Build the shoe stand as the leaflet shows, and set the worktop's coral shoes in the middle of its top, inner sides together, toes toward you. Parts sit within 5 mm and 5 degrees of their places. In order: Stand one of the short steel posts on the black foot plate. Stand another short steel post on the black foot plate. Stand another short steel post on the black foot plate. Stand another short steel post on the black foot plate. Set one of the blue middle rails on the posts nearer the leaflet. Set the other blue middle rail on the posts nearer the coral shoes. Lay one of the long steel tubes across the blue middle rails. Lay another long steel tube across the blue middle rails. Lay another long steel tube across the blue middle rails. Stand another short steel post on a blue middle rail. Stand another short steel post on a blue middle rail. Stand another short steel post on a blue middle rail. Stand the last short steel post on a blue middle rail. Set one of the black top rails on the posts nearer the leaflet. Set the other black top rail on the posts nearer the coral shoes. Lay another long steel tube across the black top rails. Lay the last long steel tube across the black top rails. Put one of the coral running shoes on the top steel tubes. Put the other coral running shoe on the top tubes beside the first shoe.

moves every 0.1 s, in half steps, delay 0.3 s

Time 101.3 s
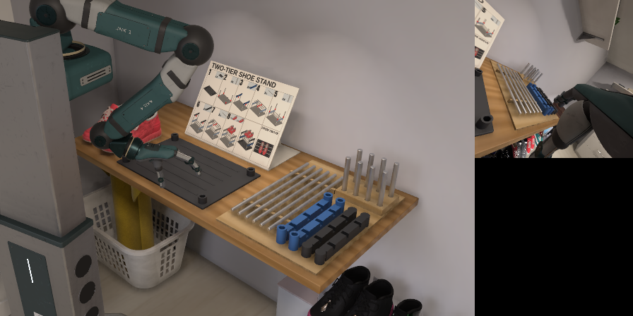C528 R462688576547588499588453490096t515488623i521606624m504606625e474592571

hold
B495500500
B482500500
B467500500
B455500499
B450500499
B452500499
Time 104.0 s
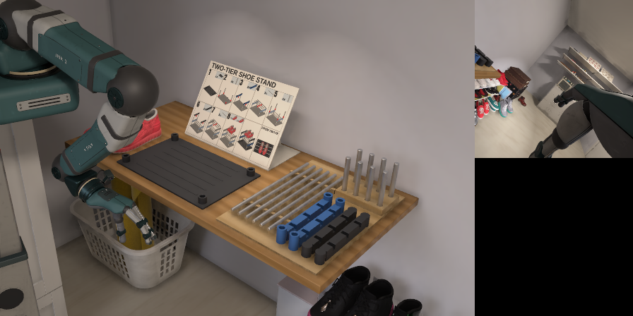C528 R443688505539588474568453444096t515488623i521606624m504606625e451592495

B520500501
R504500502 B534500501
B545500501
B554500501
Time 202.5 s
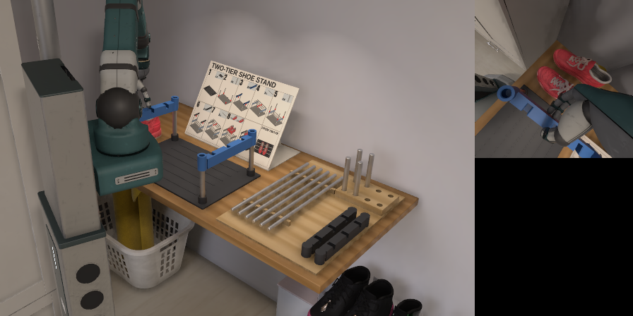C528 R421682684543575450444566550028t515526624i524568625m507569626e422572627

R498468502
R500484502
hold
hold
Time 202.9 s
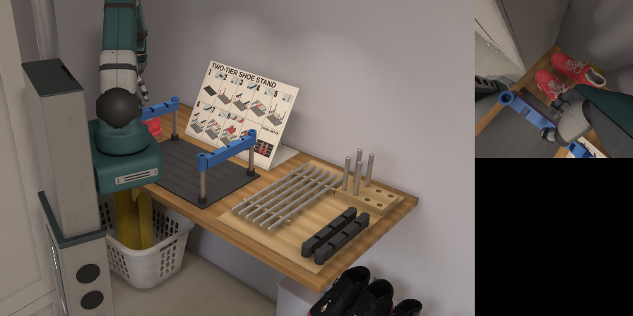C528 R419676685543575450444566550028t515525624i524568625m507569626e422570625

R500500498
hold
R500502500
R496514504
R492526508
R494530504
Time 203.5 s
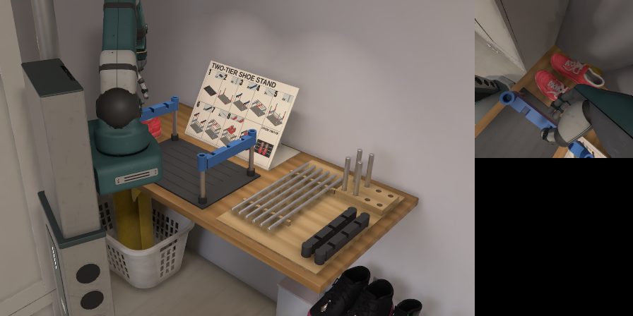C528 R419675686543575450444566550029t514525624i524568625m507569626e422570625

R500528498
R509518490
R515506489
R515500489
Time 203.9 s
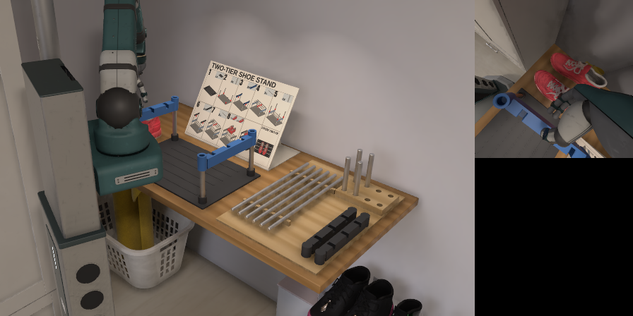C528 R418680687543575450444566550029t514525624i524568625m507569626e421572627

R511498491
R509500490
R508500492
R510498493500500500500
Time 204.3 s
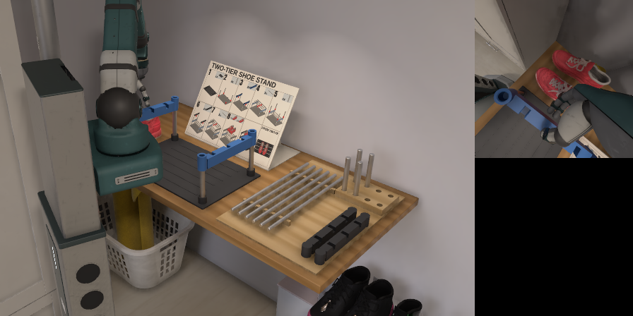C528 R420682685543575450444566550029t514525624i524568625m507569626e422572627

R508498492
R504500494
R500502498
R496502504
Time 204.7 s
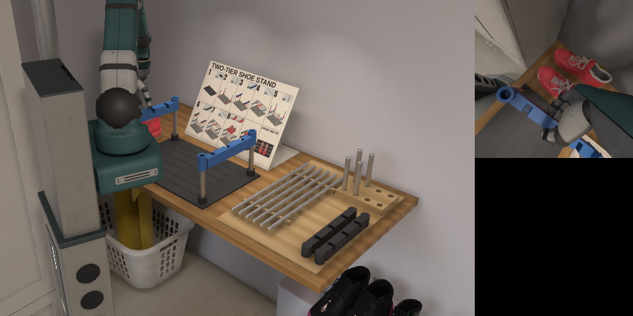C528 R422682683543575450444566550029t514525624i524568625m507569626e423571626

R492502508
R487498511
R485490513
R487472511
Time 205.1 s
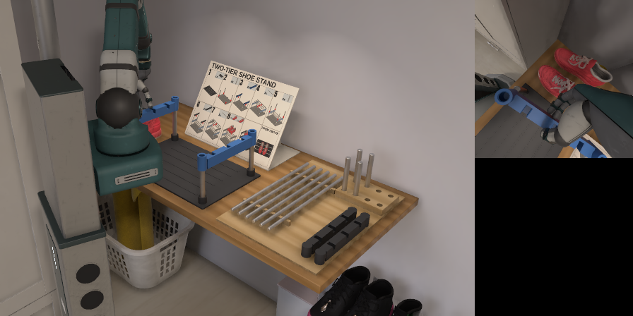C528 R423682682543575450444566550029t514525624i524568625m507569626e423571626

R492460506
R496468502
R500486500
R500496502
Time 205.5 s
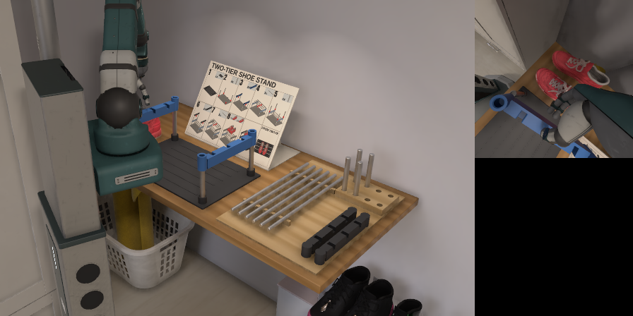C528 R420680685543575450444566550029t514525624i524568625m507569626e422571626

hold
hold
hold
R497496486508504500500t501492500i500508500m500507500
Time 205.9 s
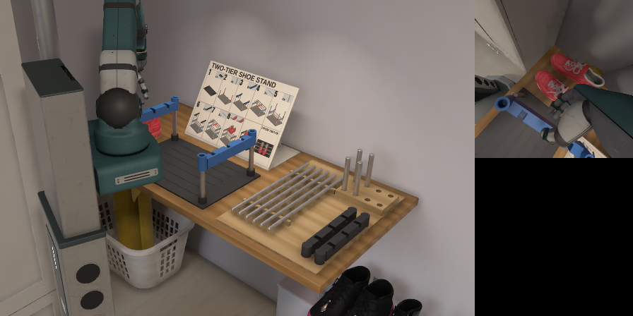C528 R419675686543575450444566550029t514525624i524568625m507569626e422570625

R491492472520506501500
R484486457532510504500
R481484447538512504500
R479484441542514508500
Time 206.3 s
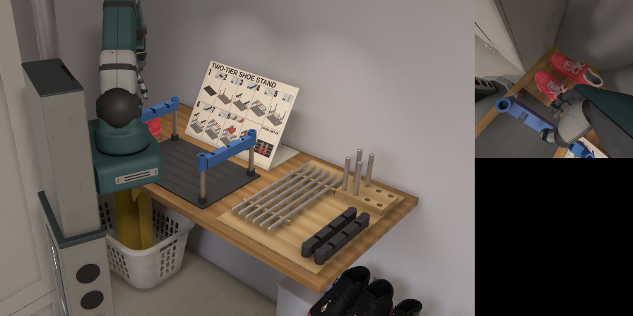C528 R419675684542577452445563554036t515521624i524572625m507573626e422568623

R477484437546514510500
R477484437545514512500
R477488441539512514500
R482502455529508512500
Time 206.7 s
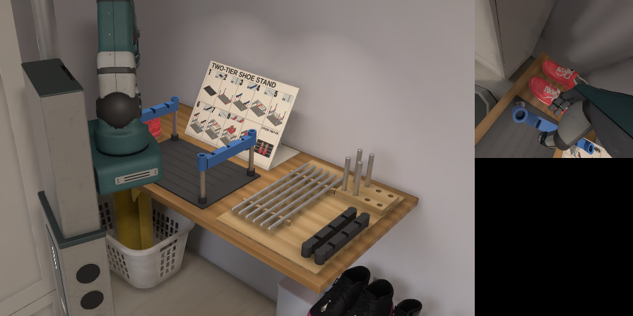C528 R414672673535590474449542575044t515517624i524576625m507576626e422556604

R489516471520504509500
R495528488510502505500
R496532496
R498532500
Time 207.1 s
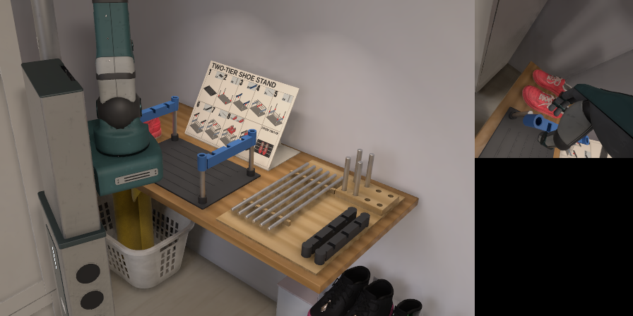C528 R410671663525597497452515587044t515517624i524576625m507576626e423549584

R500528500
R500518500
hold
hold
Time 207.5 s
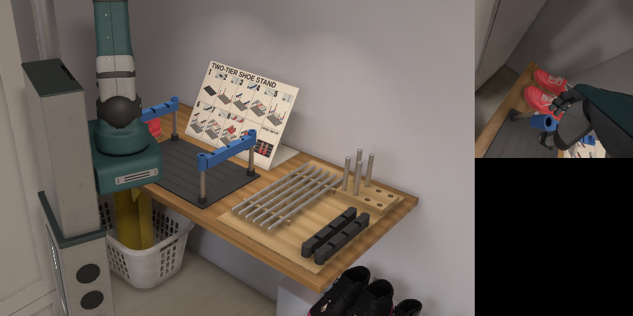C528 R409678662524597500453512587044t515517624i524576625m507576626e423550588

hold
Rt500505500i500495500m500494500
hold
Rt500505500i500495500m500494500
Rt500504500i500495500m500494500
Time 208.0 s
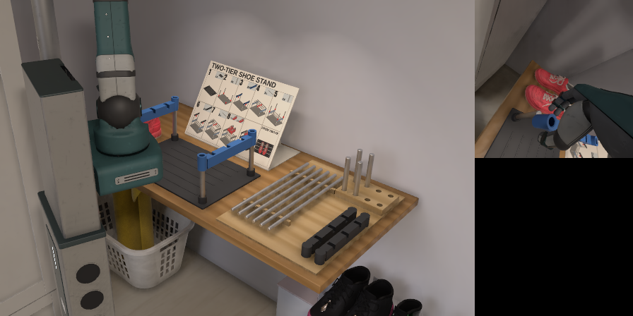C528 R409680662524597500453512587044t515517624i524576625m507576626e422551591

Rt500503500i500495500m500494500
Rt500503500i500495500m500494500
Rt500499500i500495500m500499499
Ri500495500m500500499
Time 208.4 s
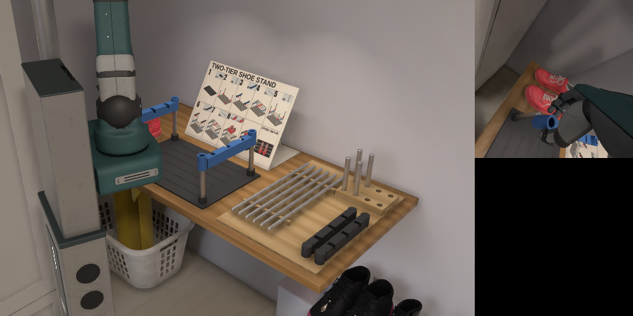C528 R409680662524597500453512587030t516523624i524569625m507568626e422551591

Ri500495500
Ri500495500
Rt500502500i500499500
Rt500506499i500498499m500498499
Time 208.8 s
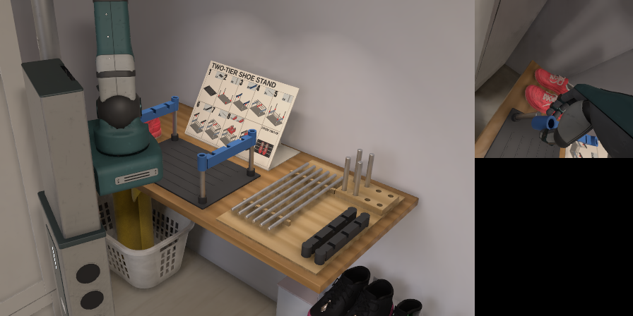C528 R409680662524597500452512587027t515522624i524563626m507566625e422551591

hold
Rt500506499i499497499m500497500
Rt501506499i499497499
Rt501507499i499496499m499496499
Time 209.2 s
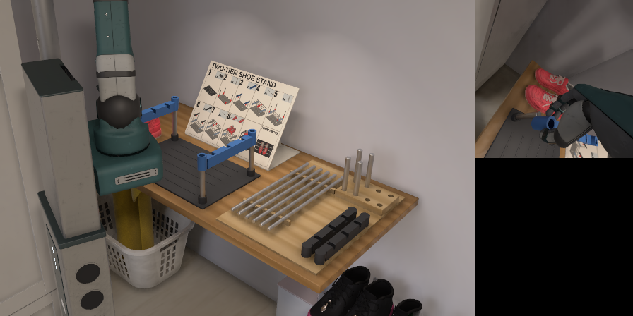C528 R409680662524597500453512587025t515523624i524562626m507566625e422551591

hold
Rt501508499m499495498
Rt502509498i500496499
Rt502510498m500494498
R502498500t502511498i499495499m500493498
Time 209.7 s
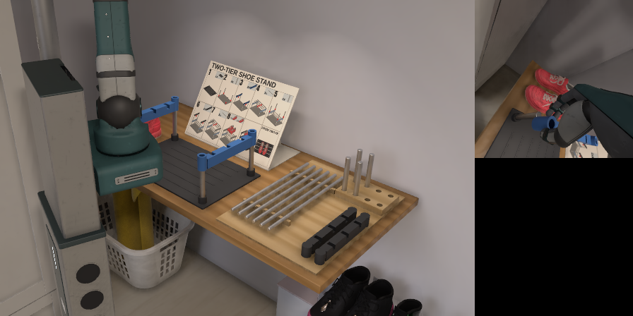C528 R409680662524597500452512587024t514524624i524561625m506566625e422551591

R498496502
R491498510500500502500
R485500513
R483500515498500502500t503511498i499493498m500494498
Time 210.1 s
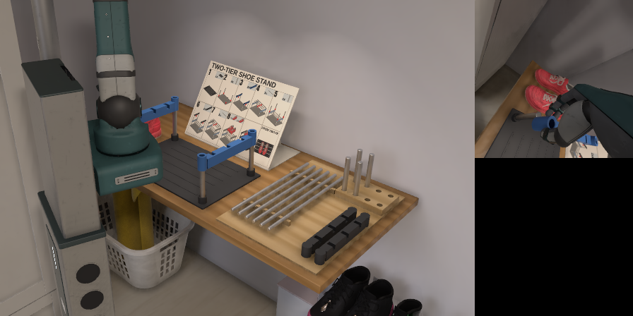C528 R409679662524597500452512587023t514525624i524560625m507566626e422551591

R487500511
R494500506t502510498i499495498m500496498
Rt501508499m500497499
hold
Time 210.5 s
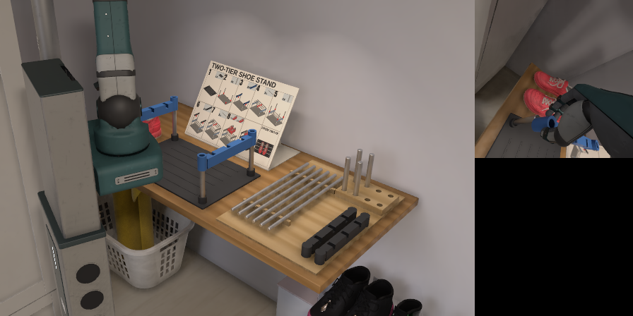C528 R406679665523597499452512587021t515525624i524560626m507563625e421551592

hold
hold
hold
R500498500
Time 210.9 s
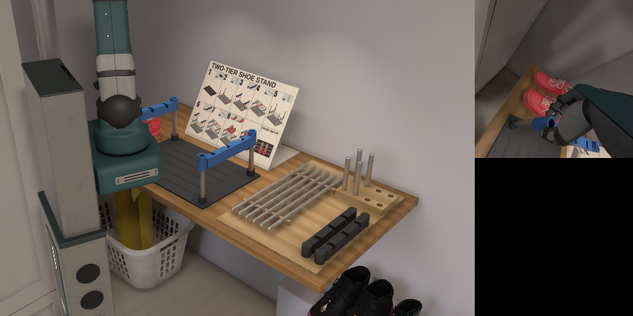C528 R405679665523597499452512587021t516525625i524560625m507563625e421552593

R496498502
R492498504500500502500
R490500505
R490500503
R494500502
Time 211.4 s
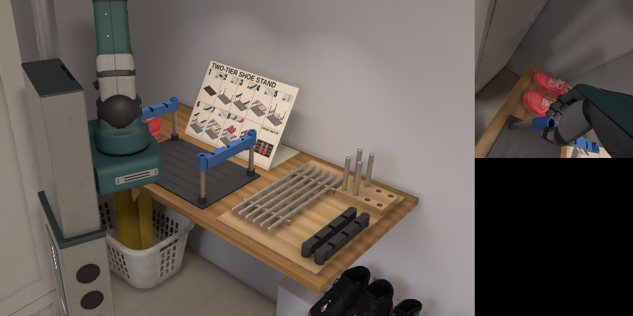C528 R405679665522597499452512587021t516525625i524560625m507563625e421552593

R498498500
Rt501510498
Rt501511497m499495498
Ri499494499
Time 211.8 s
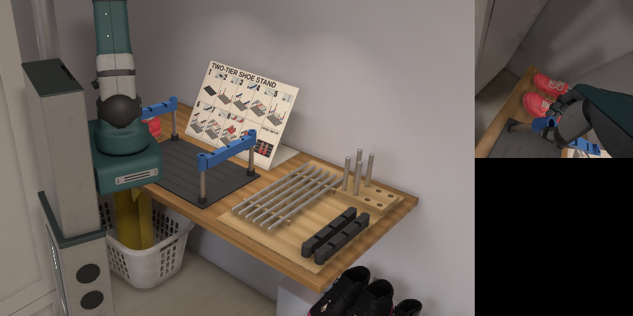C528 R403679666522598499452512587021t516525625i523560625m507563625e420552594

hold
hold
Ri499494498
R500498498
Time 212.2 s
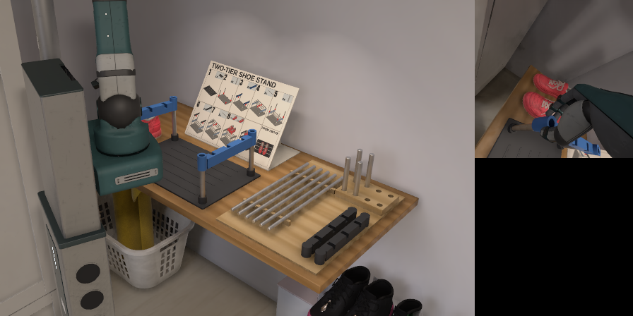C528 R403679666522598499452512587020t516526624i524560626m506563625e420552594

R502498496
R504498494
R504498492
R505498490
hold
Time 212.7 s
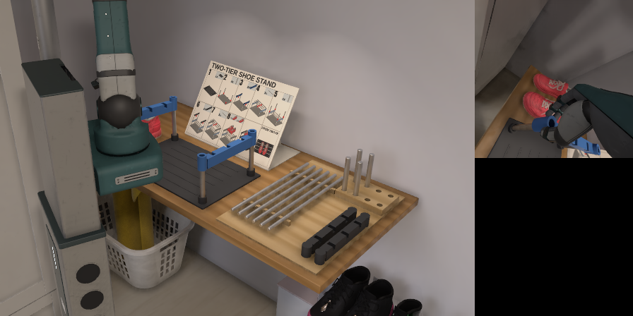C528 R403679666522598499452512587020t515526624i524560626m506563625e420552593

hold
hold
hold
R500496500
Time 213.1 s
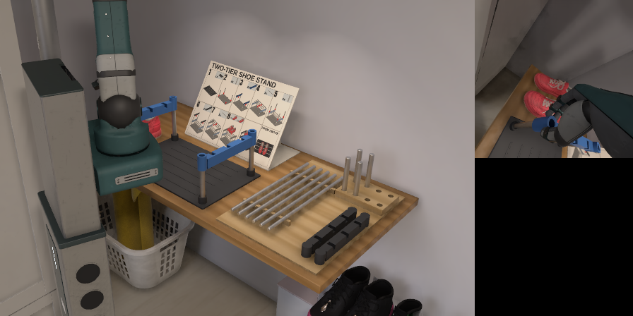C528 R404679665522598499452512587020t515526624i524560626m506563625e421551592

R500496498
hold
R502496498
R502496498
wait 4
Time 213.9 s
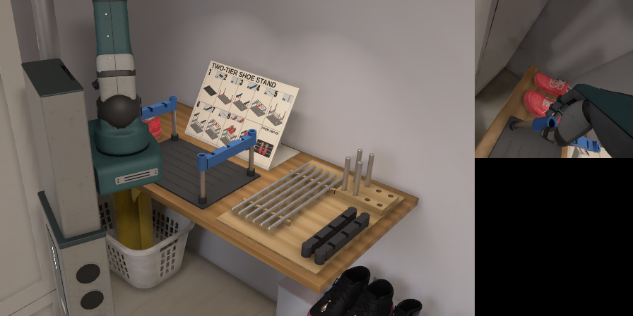C528 R404679664522598499452512587020t515526624i524560626m506563625e421551592

hold
hold
R498498500
hold
R498496500
R498496500
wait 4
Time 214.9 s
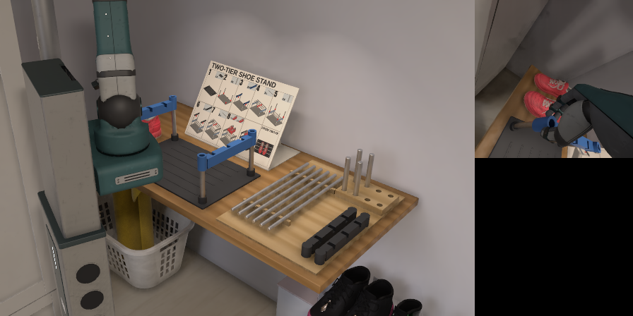C528 R404679665522598499452512587020t515526624i524560626m506563625e421551592

hold
R498498500
R498498502
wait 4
R500500500
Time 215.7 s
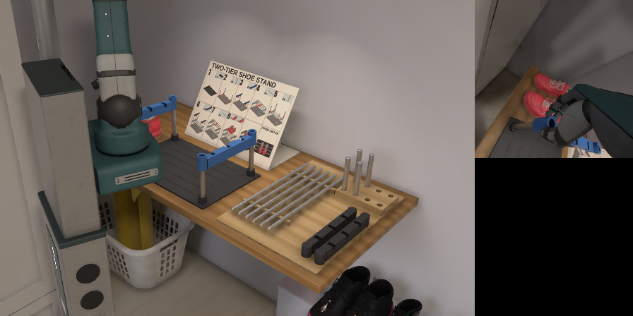C528 R404679665522598499452512587020t515526624i524560626m506563625e421551592

R500504500
R500506498
R500508498
R500508500
R500506500
R500504500
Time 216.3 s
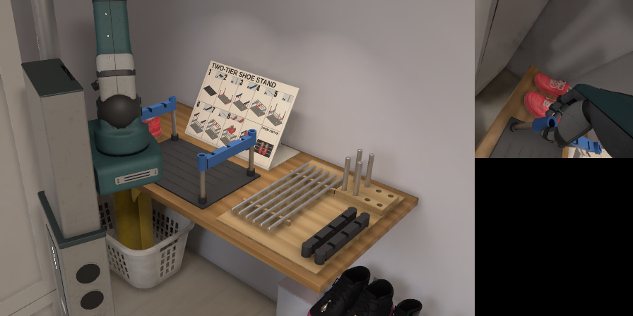C528 R404680665522598499452512587020t515526624i524560626m506563625e420552593

hold
hold
hold
hold
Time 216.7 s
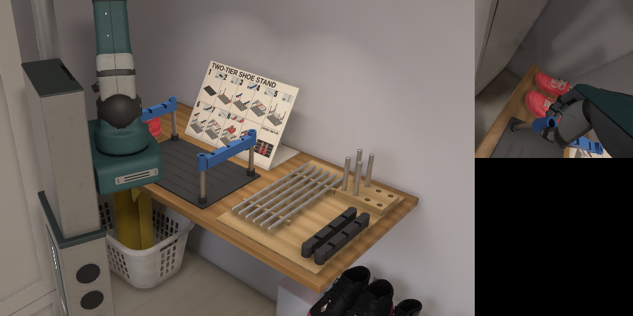C528 R403681665522598499452512587020t515526624i524560626m506563625e420552595

R502504500
R502510500
R502514500
R502512500
R502506500
R502502500
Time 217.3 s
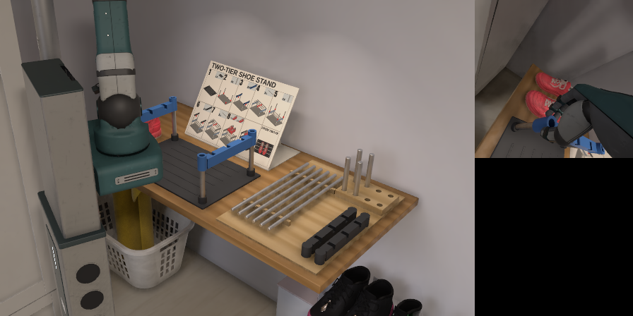C528 R404683665522598499452512587020t515526624i524560626m506563625e420553596

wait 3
Rt500505499i500497499m500497499
Rt500501500i500499500m500499500
Rt500498500i500502500m500502500
Rt500496500i500505500m500505500
R500500500t500490500i500512500m500511500
Rt500490500i500516500m500512500
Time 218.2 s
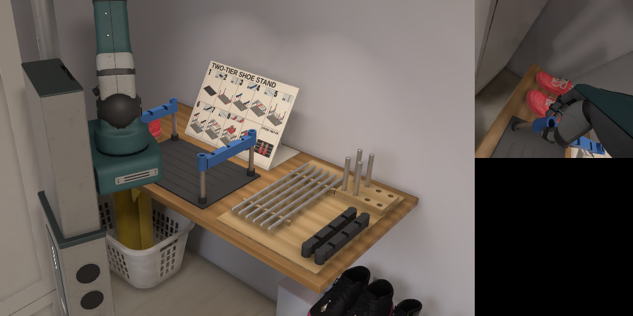C528 R404684665522598499452512587021t515525624i524560626m506563625e420553598

Rt500496500i500511500m500508500
hold
Rt500502500
hold
